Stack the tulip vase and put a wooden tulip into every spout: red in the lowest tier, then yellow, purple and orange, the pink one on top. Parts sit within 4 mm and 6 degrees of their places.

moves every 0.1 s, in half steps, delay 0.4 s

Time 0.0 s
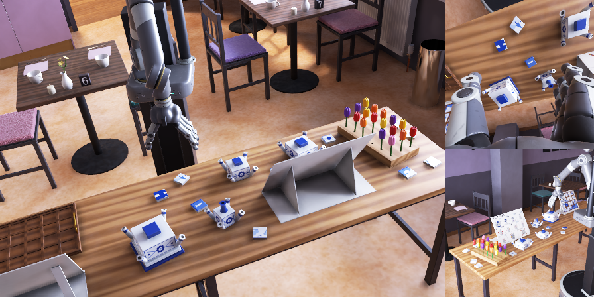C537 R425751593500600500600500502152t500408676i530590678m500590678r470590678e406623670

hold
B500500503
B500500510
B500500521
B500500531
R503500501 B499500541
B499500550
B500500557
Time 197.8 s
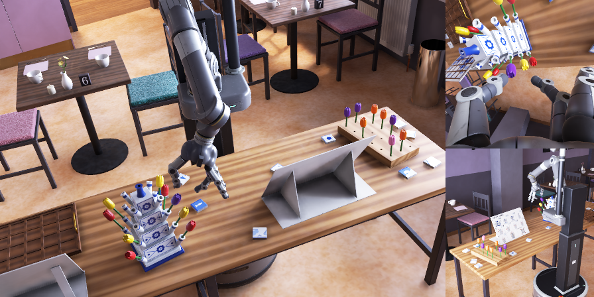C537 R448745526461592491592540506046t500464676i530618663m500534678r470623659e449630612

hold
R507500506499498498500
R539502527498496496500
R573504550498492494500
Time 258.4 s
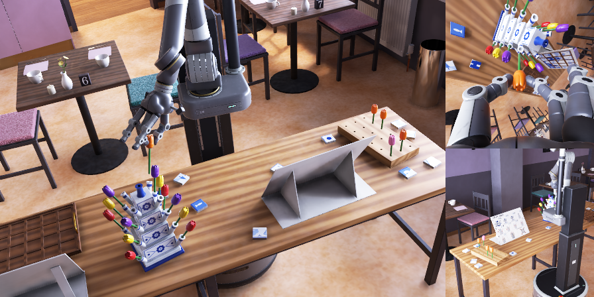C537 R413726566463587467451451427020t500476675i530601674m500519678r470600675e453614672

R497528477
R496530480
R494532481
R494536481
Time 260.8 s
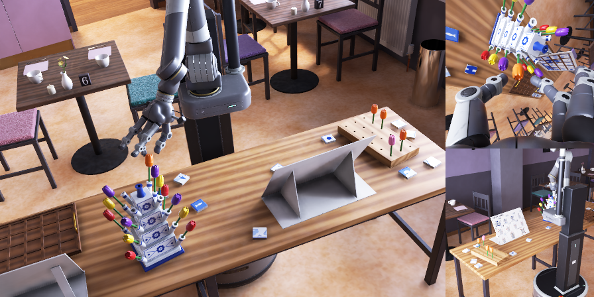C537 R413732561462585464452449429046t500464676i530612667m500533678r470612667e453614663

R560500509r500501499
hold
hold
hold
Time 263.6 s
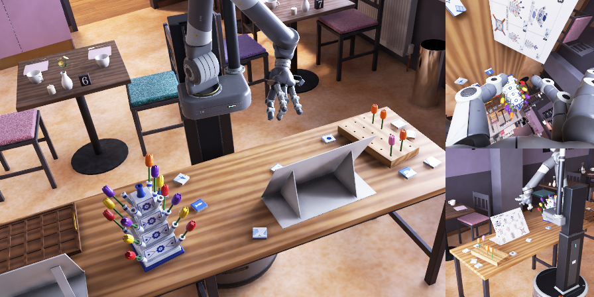C537 R527738608479577440543452424047t500464676i530624657m500534678r470624657e470615657

R585524558503466512500
R585526558503466512500
R583526558503464512500
R583526558503464512500
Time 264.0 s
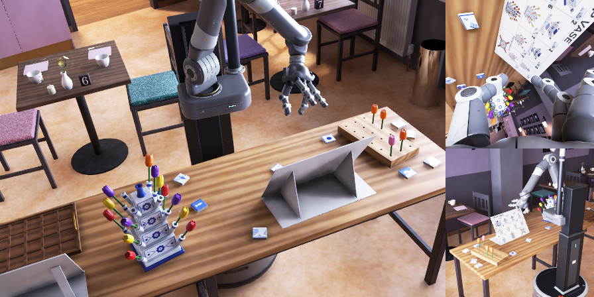C537 R546743621488576437566459438047t500464676i530624657m500534678r470624657e485620648

R585528558504466509500
R587530557504466509500e564544502
R584530556502464510500e561546505
R583528554502466510500
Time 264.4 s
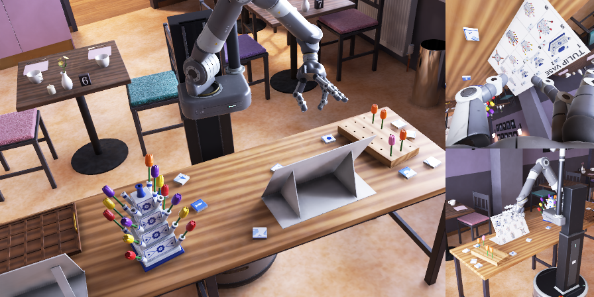C537 R565749634497577436584468457047t500464676i530624657m500534678r470624657e501628644

R585528553502466510500
R587532552502466510500
R586534551502466510500
R587532548504468509500
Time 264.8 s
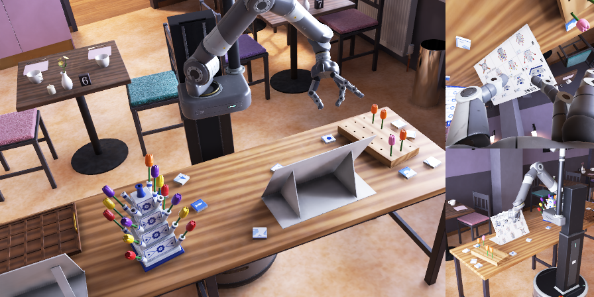C537 R584755647506578438595476480047t500464676i530624657m500534678r470624657e516638645

R587532548504468509500
R588534545501470508500e545560520
R590536545503470507500
R590536543503470507500
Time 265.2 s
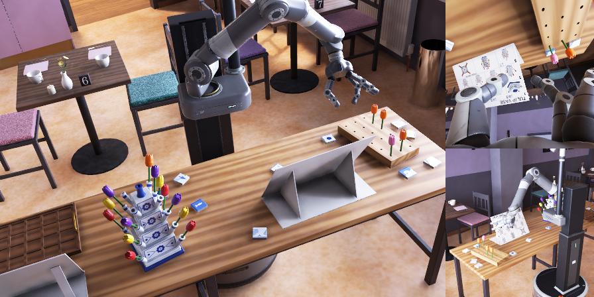C537 R601762657513580441599485501047t500464676i530624657m500534678r470624657e528649650

R591536540503470507500
R592538539502472506500
R589538532502474506500
R581538527502478506500
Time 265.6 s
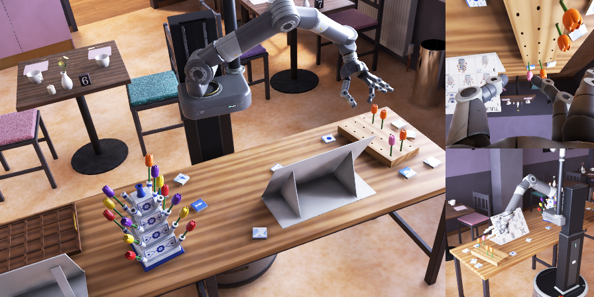C537 R624771669519582447597494525047t500464676i530624657m500534678r470624657e539662656

R556534515501484502500
R528528505
R511514500501496497500
hold
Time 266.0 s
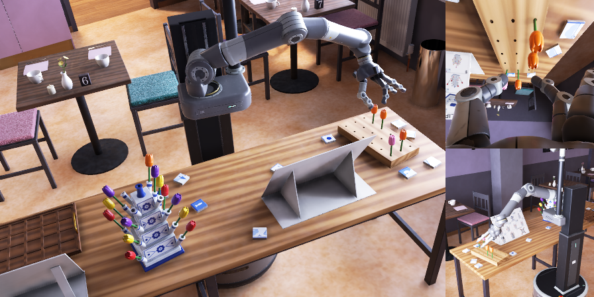C537 R643779677523585452590500544047t500464676i530624657m500534678r470624657e547679665

hold
hold
R503512497501500497500t500505500m500494500
R506524493501502497500
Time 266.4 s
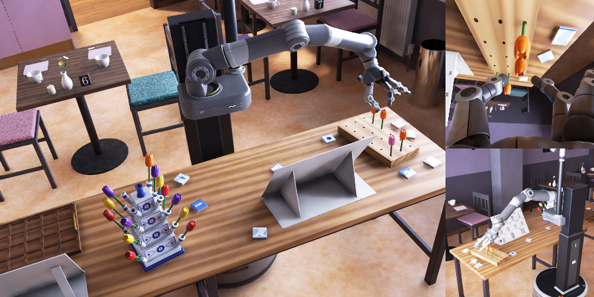C537 R649784679525585453587501549047t500464676i530624657m500534678r470624657e550689669

R504536494m500494500e506530493
R502540499t500505500m500494500e505530496
R500532500t500505500m500494500
R498520501m500494500
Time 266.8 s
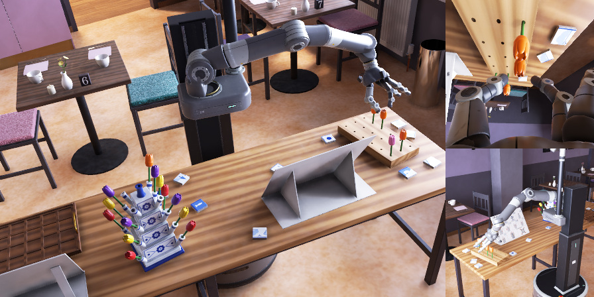C537 R649786678526585454587500549043t500465676i530624657m500532678r470624657e550689669

Rt500505500m500494500
R500502500t500505500m500494500
R500500500t500501500m500499499
Rt500502499m500494497r500499501
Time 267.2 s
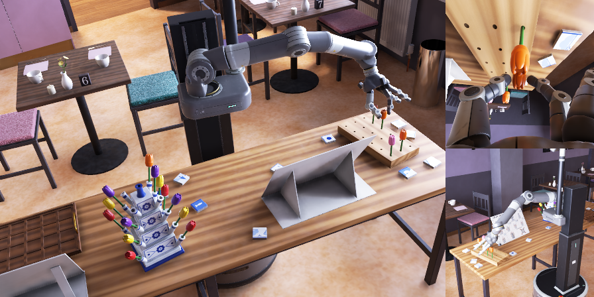C537 R650793678526585454588500548032t500470676i530624657m500525678r470624657e551696669

R500498500t500506498i500496503m500488495r500494505
R500490500t500509497i500491507m500484495r500493506
R500470500m500486495r500492506
R497448499t500510497i500492506r500492506
